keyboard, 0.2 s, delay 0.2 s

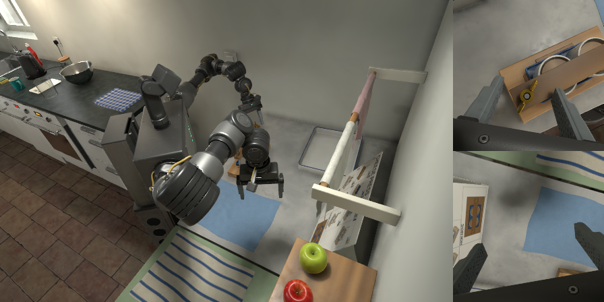R 10 695 561, 0 100 0, -100 0 6, 110. L 29 853 1145, 20 88 -43, -91 1 -42, 61. Base. Camera 1026, -10 66 75, 99 14 0

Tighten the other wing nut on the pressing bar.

L> d1 w1 i2 q7 j1
